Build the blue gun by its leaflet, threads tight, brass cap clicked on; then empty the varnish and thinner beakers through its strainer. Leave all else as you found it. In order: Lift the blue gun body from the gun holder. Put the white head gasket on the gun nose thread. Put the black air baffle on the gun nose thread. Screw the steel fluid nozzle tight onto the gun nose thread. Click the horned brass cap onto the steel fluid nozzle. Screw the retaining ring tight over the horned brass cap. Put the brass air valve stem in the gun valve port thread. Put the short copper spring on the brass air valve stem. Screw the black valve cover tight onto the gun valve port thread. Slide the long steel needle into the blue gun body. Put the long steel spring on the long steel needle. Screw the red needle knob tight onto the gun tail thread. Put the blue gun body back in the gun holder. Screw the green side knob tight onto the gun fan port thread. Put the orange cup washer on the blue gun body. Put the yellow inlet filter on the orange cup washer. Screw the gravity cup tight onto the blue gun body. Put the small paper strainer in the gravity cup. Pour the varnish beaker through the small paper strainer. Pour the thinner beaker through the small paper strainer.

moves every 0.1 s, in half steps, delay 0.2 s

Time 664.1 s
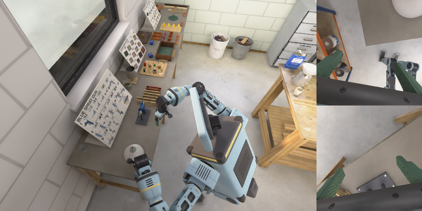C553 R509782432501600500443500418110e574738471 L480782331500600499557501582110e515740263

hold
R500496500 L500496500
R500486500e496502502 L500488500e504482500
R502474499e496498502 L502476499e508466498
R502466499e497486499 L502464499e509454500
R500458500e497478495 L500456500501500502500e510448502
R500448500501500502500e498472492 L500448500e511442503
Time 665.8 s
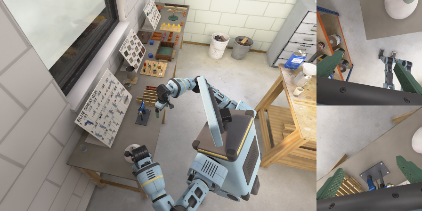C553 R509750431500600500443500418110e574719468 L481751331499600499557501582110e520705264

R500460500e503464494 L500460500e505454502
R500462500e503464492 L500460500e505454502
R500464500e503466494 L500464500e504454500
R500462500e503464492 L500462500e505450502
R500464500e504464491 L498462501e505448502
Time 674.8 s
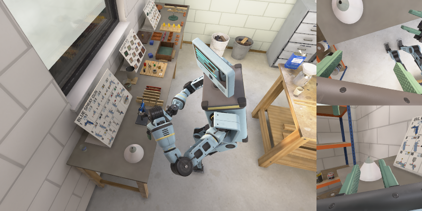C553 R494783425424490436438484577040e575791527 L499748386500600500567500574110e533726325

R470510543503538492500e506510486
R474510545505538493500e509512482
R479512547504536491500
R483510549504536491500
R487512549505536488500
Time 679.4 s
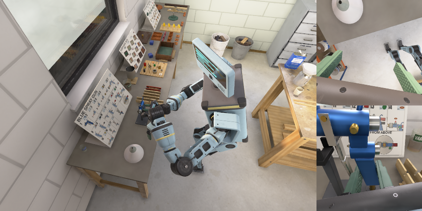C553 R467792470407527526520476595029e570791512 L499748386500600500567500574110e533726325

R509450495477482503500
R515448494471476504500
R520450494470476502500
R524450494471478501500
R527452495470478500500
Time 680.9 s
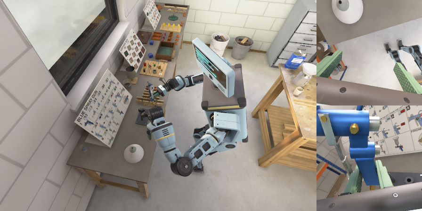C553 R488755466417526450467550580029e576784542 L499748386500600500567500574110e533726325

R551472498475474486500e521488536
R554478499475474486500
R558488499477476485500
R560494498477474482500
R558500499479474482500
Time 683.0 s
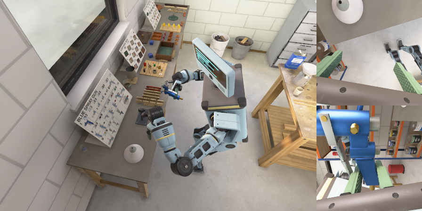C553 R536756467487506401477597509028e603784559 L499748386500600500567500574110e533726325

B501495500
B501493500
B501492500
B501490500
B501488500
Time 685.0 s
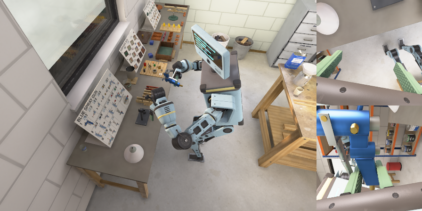C553 R539756506488507401477597509028e605784598 L502748424500600500567500574110e536726363

B504465501
B504464501
B505463500
B505463500
B505462501
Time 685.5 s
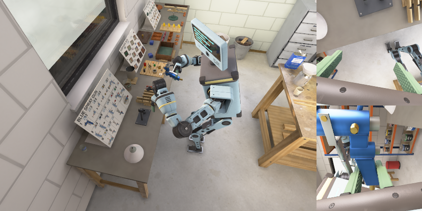C553 R540756525488507401477597509028e606784618 L504748443500600500567500575110e538726383

B504461501
B505461501
B505461501
B505460501
B505459500
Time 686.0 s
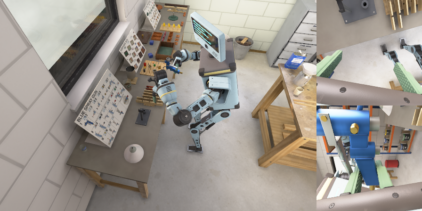C553 R542756546488507401477597509028e607784639 L506748464500600500566500575110e540726404

B505459500
B505459501
B505459501
B505460501
B505460501
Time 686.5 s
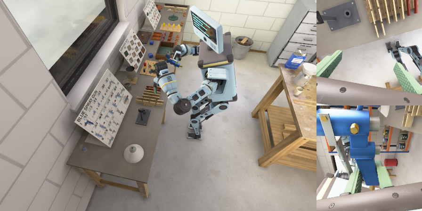C553 R543756568489507401477597509028e609784661 L508748487500600500566500575110e542726426

B505460501
B505460501
B505460500
B505461500
B505461501
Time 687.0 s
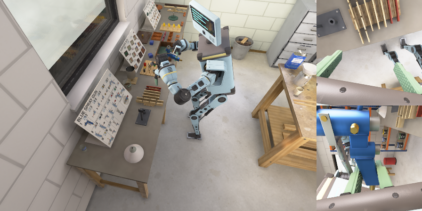C553 R545756590489507401477597509028e610784683 L509748508500600500566500575110e544726448

B504462501
B504463501
B504464501
B505465501
L500500500 B505465500
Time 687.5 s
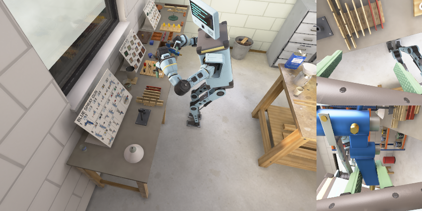C553 R546756610489507401477597509028e611784704 L511748529500600500566500575110e546726468

B504466500
B504467501
B504469501
B504470500
B503472500
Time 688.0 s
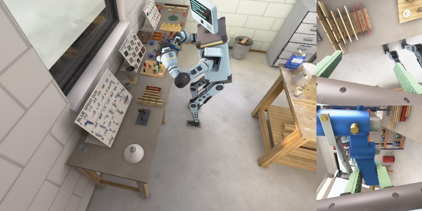C553 R547756630489507401477597509028e612784722 L513748549500600500566500575110e547726486

B503473501
B503474501
B503475500
B503477500
B503479501
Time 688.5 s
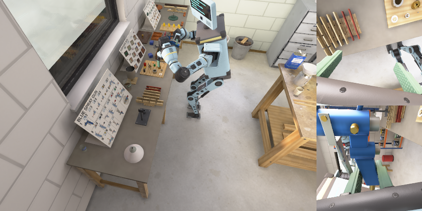C553 R548756645490507401477597509028e613784737 L513748563500600500566500576110e548726501

B502480501
B502482500
B502483500
B502485500
B502487500
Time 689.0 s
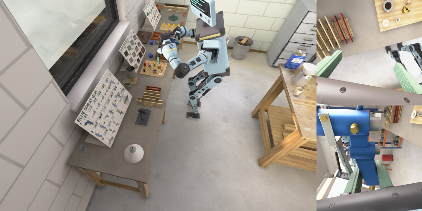C553 R549756654490507401477597509028e613784748 L514748572500600500565500576110e549726512

B502489500
B501491501
B501492501
B500494500
B500496500
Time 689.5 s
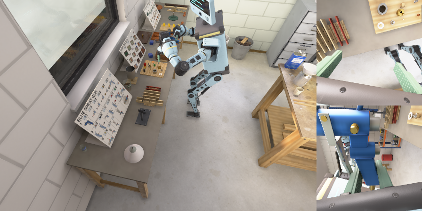C553 R549756660490507401477597509028e613784754 L514748578500600500565500576110e549726517

hold
hold
hold
L497524508500506500460e503498496
L494550519500512500460e502492499
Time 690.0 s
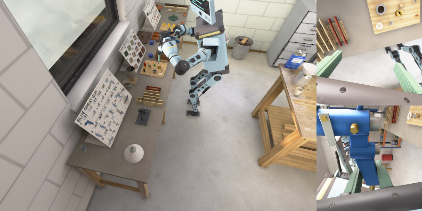C553 R549756660490507401477597509028e613784755 L515748578500600500565500576110e550726518

L489572526500516500460e500500500
L487582532501518502460e496516505
L490592532500520500464
L490592532500522500500
L489592531500520500500
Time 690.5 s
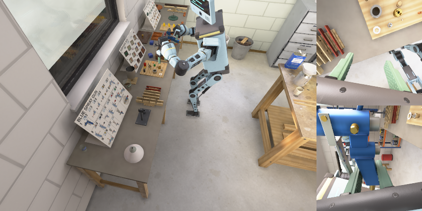C553 R549756661490507401477597509028e613784755 L512770587500600499577500563045e548728520

L489592531501520502500
L488592529501522502500
L489590526500520500500
L492580520500516500500
L496566513501514502500
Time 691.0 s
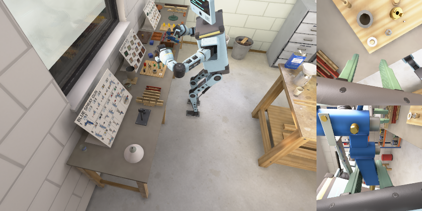C553 R549756661490507401477597509028e613784755 L509795595500600500588500547044e545740526

L498546505
L500528500500502500500
L500514500
hold
hold
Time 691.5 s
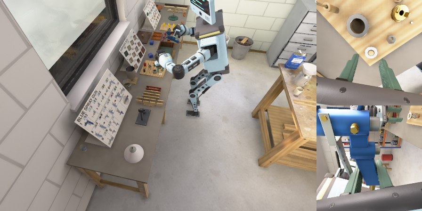C553 R549756661490507401477597509028e613784755 L509804596500600500590500543044e545745528

hold
L503512501
L504526503
L504534503
L502532504
L503528501
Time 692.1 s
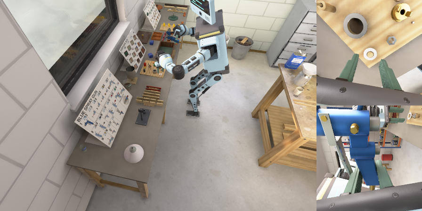C553 R549756661490507401477597509028e613784755 L509808596500600500590500543044e545747528

L500524500
L500514500
hold
L500500500
hold
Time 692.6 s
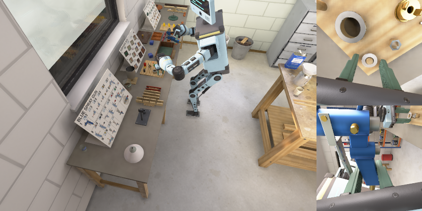C553 R549756661490507401477597509028e613784755 L510814596500600500590500543044e546749529

L500500500500500500494
hold
L500500500500500500494
hold
L502500499500500500494
hold
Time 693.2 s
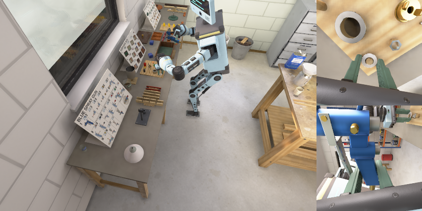C553 R549756661490507401477597509028e613784755 L510814596500600500590500543032e546749529

L500496500
L500482500
L501464502
L504446512500502500500
L505430522500504500500
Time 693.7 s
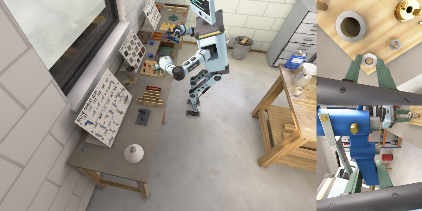C553 R549756661490507401477597509028e613784755 L510811596500600500590500543032e546748528

L508416537500506500500
L511406546500506500500e470462529
L513404552500506500500e468458537
L515404555500506500500
L515408555499506498500
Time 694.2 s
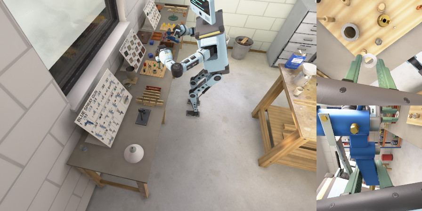C553 R549756661490507401477597509028e613784755 L512787607499600500592501538032e539739534

L515408555499508498500e470438547
L514406558502508499500e475416547
L514406558502506499500e480414549
L516408557500506500500e487414552
L516410557500506500500e493416556
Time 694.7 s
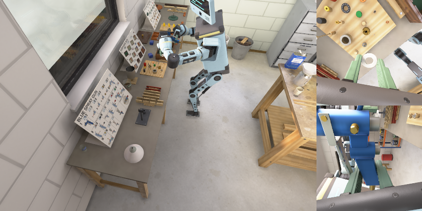C553 R549756661490506401477597509028e613784755 L515764620500600500594500533032e532721548

L515408560500506500500e500414556
L516410561500506500500e504422559
Re498500501 L517412563502506499500e512422562
L516412566503506501500e516424566
L517414568501506502500e526420568
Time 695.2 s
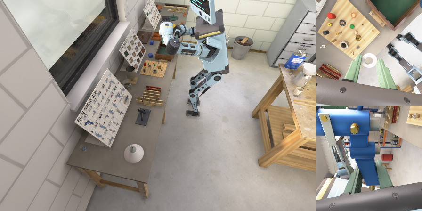C553 R549757661490507401477597509028e613784755 L520739637500600500596500527032e532699564

L518420569500506500500e527434574
L519426576500506500500e525454584
L523436583501506502500e526466590
L524460589501506502500e527478596
L523486592501506502500e527490592
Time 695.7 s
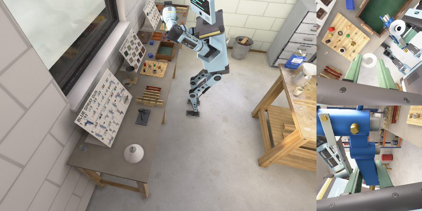C553 R549756661490507401477597509028e613784755 L525716659500600500598500521032e539683586

L518520578500506500500
L513538556
L506542529502502499500
L501532511503502501500
L500518500
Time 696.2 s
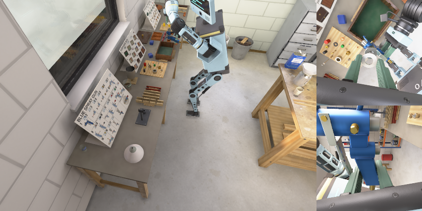C553 R549756661490506401477597509028e613784755 L530719676500600500598500517032e542685603

hold
hold
L500500500
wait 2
L502508495
L503514489
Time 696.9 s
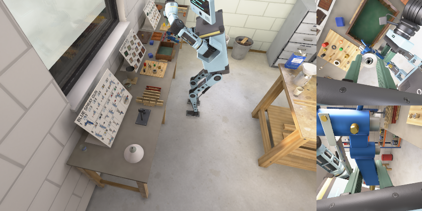C553 R549756661490507401477597509028e613784755 L529723677500600501599500517032e542686602

L504516487
L504516487
L504516487
L505516488
L503510494
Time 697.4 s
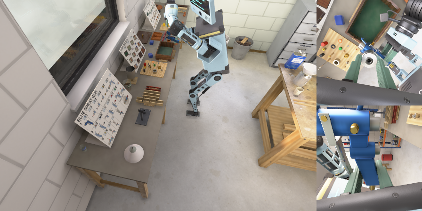C553 R549756661490507401477597509028e613784755 L530726674500600501599500517032e539688598

hold
hold
hold
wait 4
Le496510505
Le490522507
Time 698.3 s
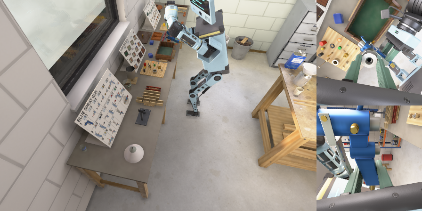C553 R549756661490507401477597509028e613784755 L531728672500600501599500517032e538689597

L500502500496500500500
L500500500485500497500
L501500502475500495500e526484550
L502500504473500496500e532478553
L502502504478500498500
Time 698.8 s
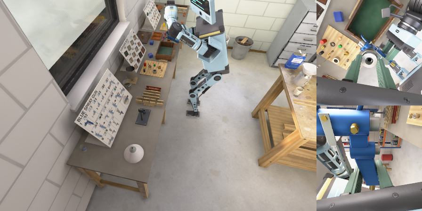C553 R549756660490507401477597509028e613784755 L531728672502600493599499517032e540690603

L500502500488500499500
L499506498
Le502496499
L501502497
L501500497e505486493
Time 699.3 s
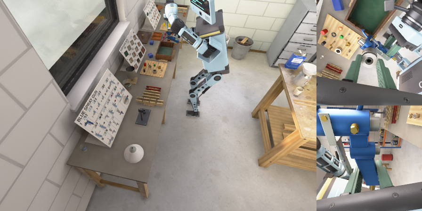C553 R549756661490507401477597509028e613784755 L531729673503598480599500517032e543689609

L501500497503500501500e505482488
L501498497512500501500
L501500497520500503500
L499502498525500505500
L500502500524500503500
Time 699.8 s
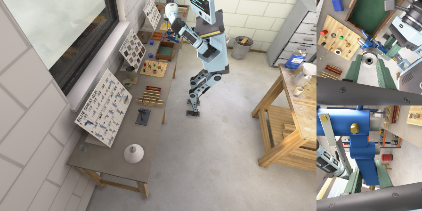C553 R549756661490507401477597509028e613784755 L531729672502599486599500517032e542686603

L500502500516500501500
L499504503507500501500
L499506503
L501506502
L500506500
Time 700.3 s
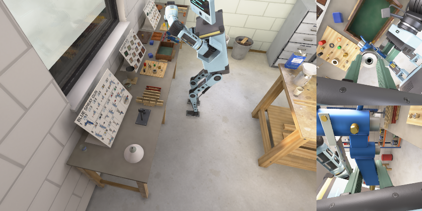C553 R549756661490507401477597509028e613784755 L531730672500600500599500517032e539687596

L500506500
L500504500
hold
hold
L500500500500500500512
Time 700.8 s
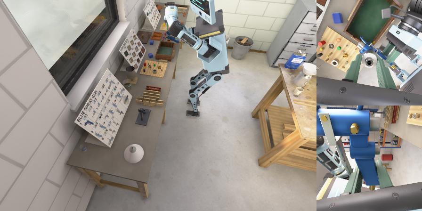C553 R549756661490507401477597509028e613784755 L531731672500600500599500517032e539687596

hold
hold
hold
L500494500
L499470498500498500500
L494450492500496500500
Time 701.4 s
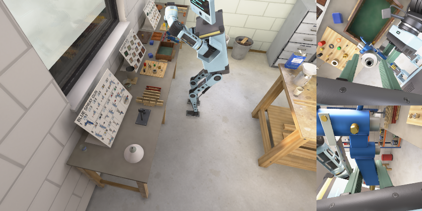C553 R549756661490507401477597509028e613784755 L531730672500600500599500517044e539687596

L474450475500492500500
L452466460500488500500e501486472
L439496448500486500500e491498462
L436528446500484500500
L437558449500484500500
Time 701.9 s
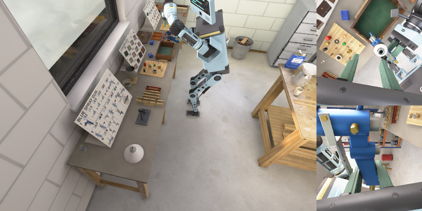C553 R549756661490507401477597509028e613784755 L520723663500600500596500527044e540684591

L441574452500484500500
L445584454500484500500
L448586457500482500500e481538460
L450588461500482500500e484538465
L452590460500482500500e483542471
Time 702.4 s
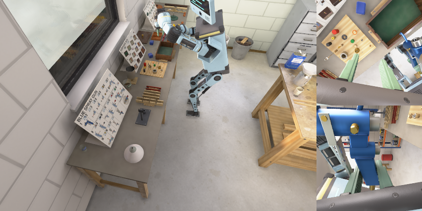C553 R549756661490507401477597509028e613784755 L506742652500600500592500540044e533694579

L454590463501484502500
L454594463499484503500
L456594462498482501500
L456592462500482500500e490546485
L456594464500484500500e494544488
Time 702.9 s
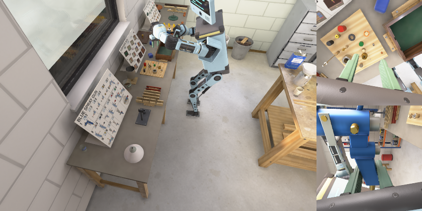C553 R549756661490507401477597509028e613784755 L493770640500600500583500556044e529707573

L457594466501484502500
L458596468501482502500
L464596469500482500500
L472584476500486500500
L481572485501490502500e499536507
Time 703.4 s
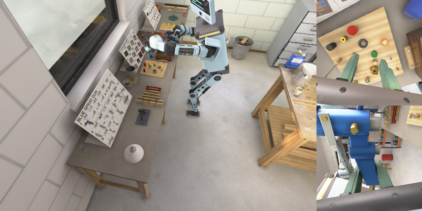C553 R549756661490507401477597509028e613784755 L483793632500600500574500567044e527722571

L489552492501494502500
L496532497
L500514500
hold
L500500500
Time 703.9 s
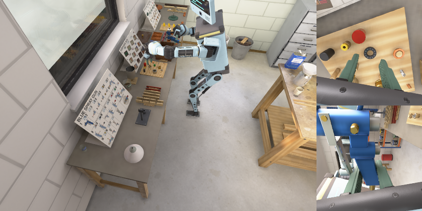C553 R549756661490507401477597509028e613784755 L480806630500600501571500571044e527728573

hold
L500504500
L503516501
L503528501
L500534500
L500532500
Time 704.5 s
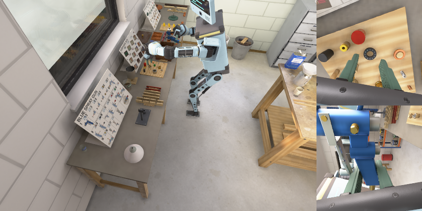C553 R549756661490507401477597509028e613784755 L480809630500600501571500571044e527730573

L501532502
L501526502
hold
L500502500
hold
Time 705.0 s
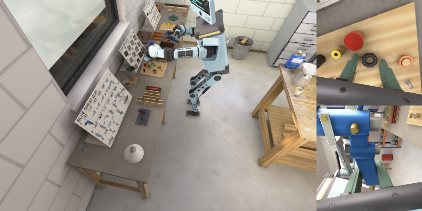C553 R549756661490507401477597509028e613784755 L481816630500600501571500571044e528735575

hold
L499500498498500501494
hold
L500500500500500500494
hold
L500500500500500500494
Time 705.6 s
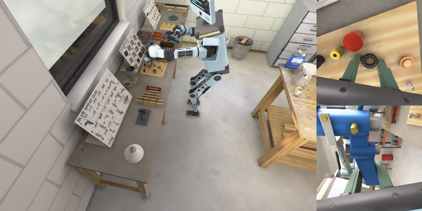C553 R549756661490507401477597509028e613784755 L480816630500600500571500571032e528735575

hold
L500500500500500500494
hold
L500496500
L500482500
